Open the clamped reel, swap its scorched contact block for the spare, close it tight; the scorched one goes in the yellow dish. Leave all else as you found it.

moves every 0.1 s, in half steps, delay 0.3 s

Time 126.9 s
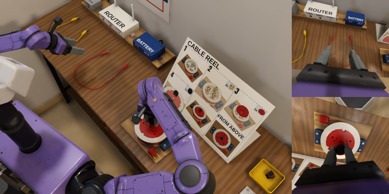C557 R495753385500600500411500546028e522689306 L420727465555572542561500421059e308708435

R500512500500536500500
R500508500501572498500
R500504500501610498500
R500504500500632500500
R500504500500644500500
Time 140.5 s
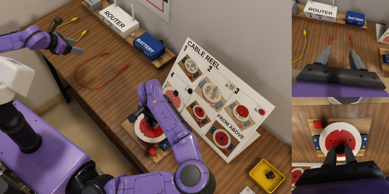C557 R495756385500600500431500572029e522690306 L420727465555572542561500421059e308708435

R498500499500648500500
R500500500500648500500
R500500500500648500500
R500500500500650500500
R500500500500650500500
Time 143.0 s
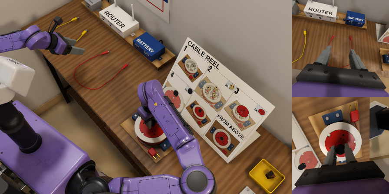C557 R495756385500600500417500444029e526701306 L420727465555572542561500421059e308708435

R501500498500496500510
R501500498500488500500
R501500498500458500500
R500500500500426500500
R500500500500392500500
R499500502500370500500
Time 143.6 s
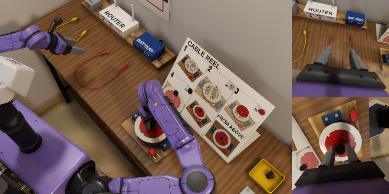C557 R495756385500600501417500445039e526701306 L420727465555572542561500421059e308708435

R498500499500358500500
R500500500500354500500
R500500500500352500500
R500500500500352500500
R500500500500352500500
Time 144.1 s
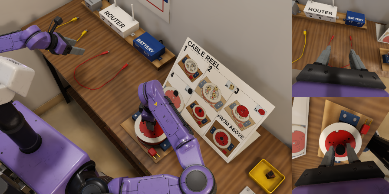C557 R495756385500600500473500404039e525699306 L420727465555572542561500421059e308708435

R500500500500352500500
R500500500500352500500e498494499
R500500500500352500500
R500498500500352500500
R500498500500352500500
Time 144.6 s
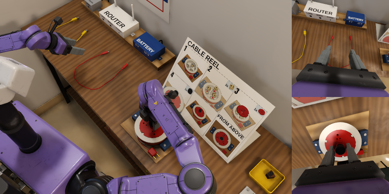C557 R495756385500600500569500428039e524696306 L420727465555572542561500421059e308708435

R500500500500352500500
R500500500502352501500
R500500500502352501500
R500500500500352500500
R500498500500352500500
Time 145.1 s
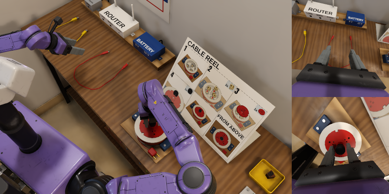C557 R495756385500600500597500523039e524694306 L420727465555572542561500421059e308708435

R500500500500352500500
R500500500500352500500
R500500500500352500500e500498500
R498500499500350500500
R500500500500354500500
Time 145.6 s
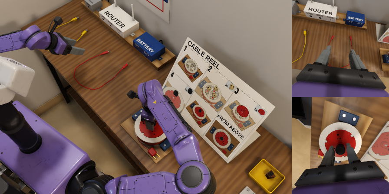C557 R495756385500600500529500596039e523692306 L420727465555572542561500421059e308708435

R501500498500364500500
R500500500500384500500
R500500500500420500500
R500500500500456500461
R500500500500484500500
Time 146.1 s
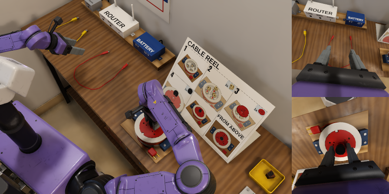C557 R495756385500600500433500574039e522691306 L420727465555572542561500421059e308708435

R500500500500506500500
R500500500500538500500
R500500500500574500500
R500500500500608500500
R500500500500630500500
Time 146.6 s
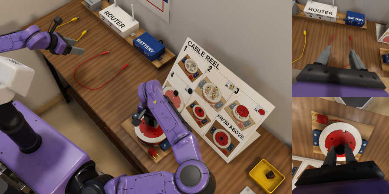C557 R495756385500600500412500547029e522690306 L420727465555572542561500421059e308708435

R500498500500642500500
R500498500500646500500
R500498500500648500500e506514500
R500498500500648500500
R500498500500648500500
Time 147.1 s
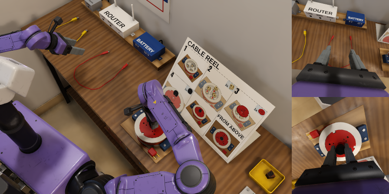C557 R495756385500600500464500593029e522691306 L420727465555572542561500421059e308708435

R500498500499648502500
R500498500500648500500
R500498500500648500500
R500498500500648500500
R500498500500650500500
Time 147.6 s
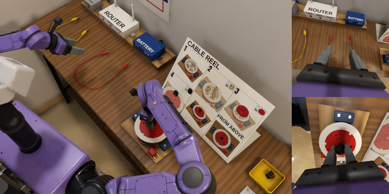C557 R495756385500600500562500578029e523693306 L420727465555572542561500421059e308708435

R500498500500650500500
R500498500500648500500
R500498500500648500500
R500498500500648500500e505514497
R500498500500648500500
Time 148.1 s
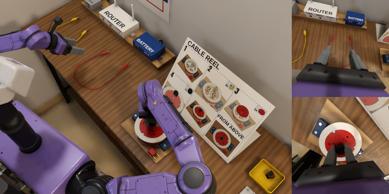C557 R495756385500600500599500486029e524695306 L420727465555572542561500421059e308708435

R500498500500648500500
R500498500500648500500
R500498500500650500500
R500498500500650500500
R500498500500646500500
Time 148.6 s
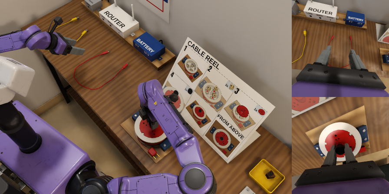C557 R495756385500600500538500408029e525697306 L420727465555572542561500421059e308708435

R500498500500636500500e504516501
R500498500500620500500
R500498500500582500500
R500498500500544500500
hold
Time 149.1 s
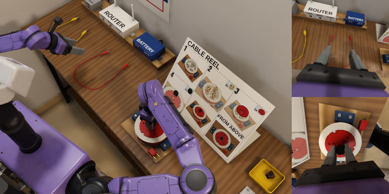C557 R495756385500600500440500420029e525699306 L420727465555572542561500421059e308708435

hold
hold
hold
hold
hold
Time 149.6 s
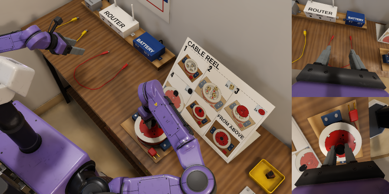C557 R495756385500600500416500446029e526701306 L420727465555572542561500421059e308708435

R500496500
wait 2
R500496500500496500511
R500496500500488500500
R498500499500460500500
R500502500500428500500
R500502500500394500500
R500500500500370500500
R498500499500358500500
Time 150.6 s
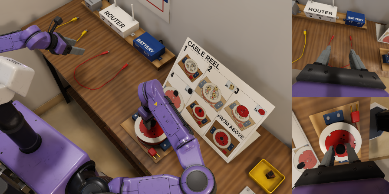C557 R495756385500600500423500436040e526701306 L420727465555572542561500421059e308707435

R500500500500354500500
R500500500500352500500
R500498500500352500500
R501498498500352500500
R500498500500352500500
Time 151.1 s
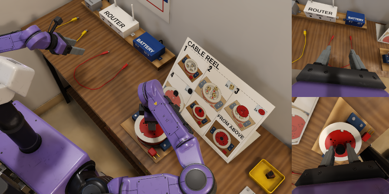C557 R495756385500600500503500400040e525698306 L420727465555572542561500421059e308708435

R500500500500352500500e498496499
R500500500500352500500
R500500500500352500500
R500500500502352501500
R500500500500352500500
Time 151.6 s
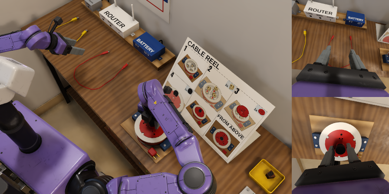C557 R495756385500600500588500452040e524695306 L420727465555572542561500421059e308708435

R500500500500352500500
R500498500500352500500
R500500500500352500500
R500500500500352500500
R500500500500350500500
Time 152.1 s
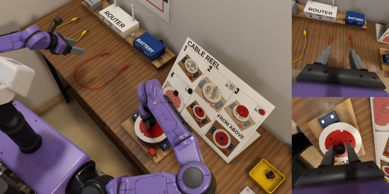C557 R495756385500600500586500552040e523694306 L420727465555572542561500421059e308708435

R500500500500352500500
R500498500500352500500
R498500499499352502500e500498500
R498500499499354502500
R500500500500364500500
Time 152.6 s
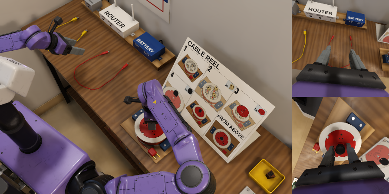C557 R495756385500600500498500600040e523691306 L420727465555572542561500421059e308708435

R500500500500382500500
R500500500500420500500
R500500500500456500461
R501500498500486500500
R500500500500508500500
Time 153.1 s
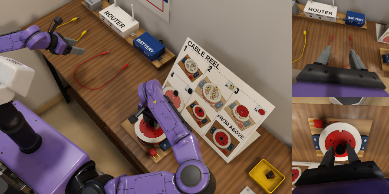C557 R495756385500600500418500557040e522691306 L420727465555572542561500421059e308708435

R500500500500548500500
R500500500500590500500
R500500500500624500500
R500500500500640500500
R500500500500646500500
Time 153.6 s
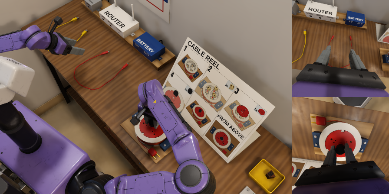C557 R495756385500600500418500558029e522690306 L420727465555572542561500421059e308708435

R500500500500648500500
R500500500500648500500
R500500500500648500500e504514501
R500500500500648500500
R500500500500648500500
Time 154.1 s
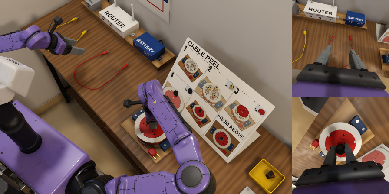C557 R495756385500600500503500600029e523691306 L420727465555572542561500421059e308708435

R500500500500648500500
R500498500500648500500
R500498500500650500500
R500498500500650500500
R500498500500650500500
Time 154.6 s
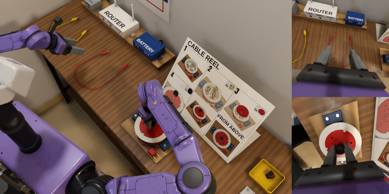C557 R495756385500600500587500548029e523694306 L420727465555572542561500421059e308708435

R500498500500648500500
R500498500500648500500e506518502
R500498500500648500500
R500498500500648500500
R500498500500648500500
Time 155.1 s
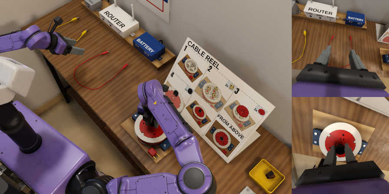C557 R495756385500600500586500449029e524695306 L420727465555572542561500421059e308708435

R500498500500648500500
R500498500500648500500
R500498500500646500500
R500498500500638500500
R500498500500600500500
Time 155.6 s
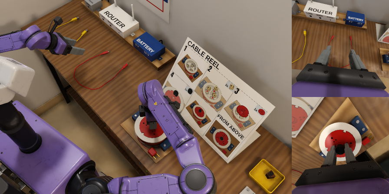C557 R495756385500600500499500400029e525698306 L420727465555572542561500421059e308708435

hold
hold
R500498500500508500500
hold
hold
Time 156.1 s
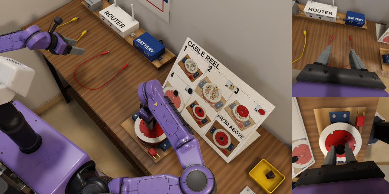C557 R495756385500600500433500426029e525700306 L420727465555572542561500421059e308708435

hold
R500498500500524500500
R500498500500548500500
R500498500500568500500
R500500500500570500500
R500500500500554500500
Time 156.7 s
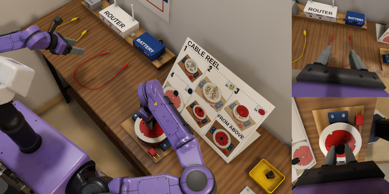C557 R495756385500600500428500431029e525700306 L420727465555572542561500421059e308708435

hold
hold
hold
hold
hold
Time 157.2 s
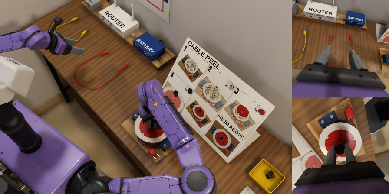C557 R495756385500600500409500460029e525701306 L420727465555572542561500421059e308708435

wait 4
R501502498500502500518
hold
R500502500500502500500
R500500500
R500486500
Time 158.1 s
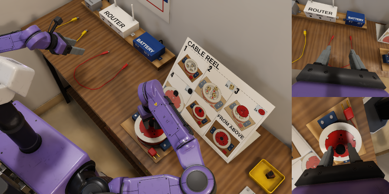C557 R495756385500600500408500461046e526701306 L420727465555572542561500421059e308708435

R500460500
R508434497505488497503
R525416493514468491500
R546412484523444483507
R561418479531426474500
R570426474532414467511
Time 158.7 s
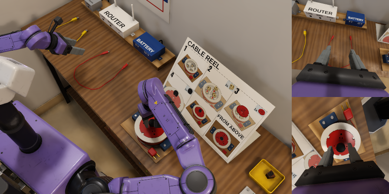C557 R495752385500600501408501461046e525699306 L420727465555572542561500421059e308708435

R573430473533410459500
R568436477527418457500
R558444482523430459500
R542460486515450468500
hold
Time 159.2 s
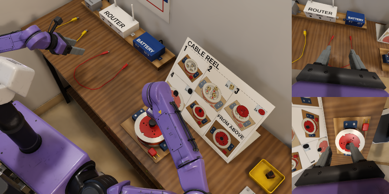C557 R507735381512597523439526425057e523699289 L420727465555572542561500421059e308708435

R511490496502488491503
hold
hold
R500500500
hold
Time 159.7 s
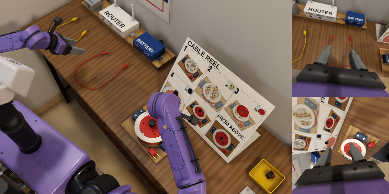C557 R515727378520590539474543414059e520704278 L420727465555572542561500421059e308708435

hold
hold
hold
hold
hold
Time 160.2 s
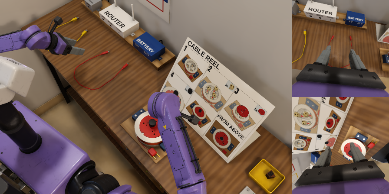C557 R515727378520590539475543413060e520704278 L420727465555572542561500421059e308708435

hold
hold
hold
hold
hold
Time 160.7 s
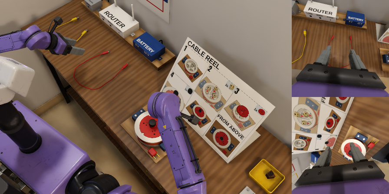C557 R515727378520590539475543413060e520704278 L420727465555572542561500421059e308708435

done
